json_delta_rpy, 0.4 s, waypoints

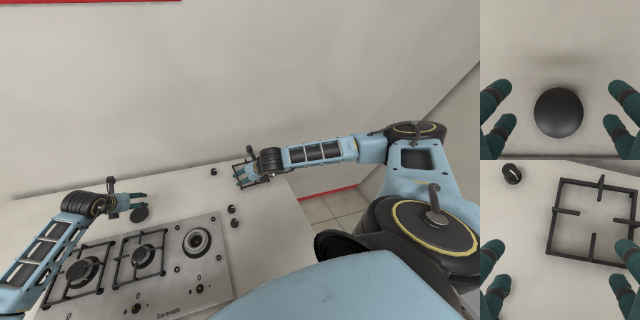R 461 -270 134, 50 0 -86, 1 -100 0, 98, tips 19 -57 131, 19 57 131, -19 57 131, -19 -57 131. L 595 192 88, 47 -13 -88, -26 -97 0, 86, tips 19 51 131, 19 -51 131, -19 -51 131, -19 51 131. Base. Camera 123 -39 670, 59 -33 -74, -48 -87 0

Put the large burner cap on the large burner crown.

{"right": {"position": {"x": 0.1, "y": -0.1, "z": -0.1}, "thumb": {"thumb_x": -0.1, "thumb_y": -0.2, "thumb_z": 0.0}, "index": {"index_x": 0.0, "index_y": -0.1, "index_z": 0.5}, "middle": {"middle_x": 0.0, "middle_y": 0.0, "middle_z": -0.1}, "ring": {"ring_x": 0.0, "ring_y": -0.3, "ring_z": -0.1}}, "left": {"position": {"x": 2.2, "y": 1.0, "z": -65.9}, "rotation": {"roll": 0.2, "pitch": -0.5, "yaw": 0.0}, "thumb": {"thumb_x": 0.0, "thumb_y": 0.0, "thumb_z": 0.2}, "index": {"index_x": 0.0, "index_y": -0.4, "index_z": -0.1}, "middle": {"middle_x": 0.0, "middle_y": -0.4, "middle_z": -0.1}, "ring": {"ring_x": 0.0, "ring_y": 0.4, "ring_z": -0.1}}, "base": {"forward": 0.0, "left": 0.1, "turn_left": 0.0}}
